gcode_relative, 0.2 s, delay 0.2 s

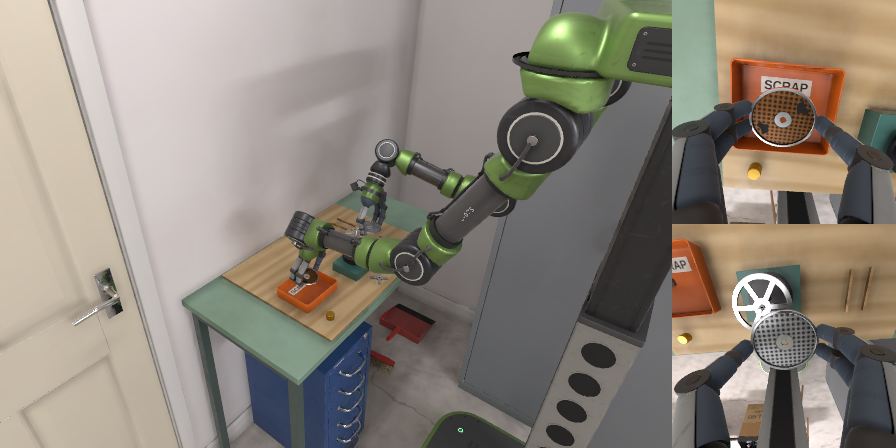R 571 -69 1035, 0 0 -100, 0 -100 0, 67, tips 0 -42 145, 12 42 147, -12 41 147. L 647 155 939, 20 0 -98, 0 -100 0, 67, tips 0 42 145, 12 -41 147, -12 -42 147. Base. Camera -57 962 1795, 50 -68 -53, -80 -60 2

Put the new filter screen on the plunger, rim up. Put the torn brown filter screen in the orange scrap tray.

T1 G91 G1 X6.5 Y4.3 Z-0.3 A0.0 B0.0 C0.0 S52.1
T2 G91 G1 X-1.0 Y-0.5 Z-4.9 A0.0 B0.0 C0.0 S52.2
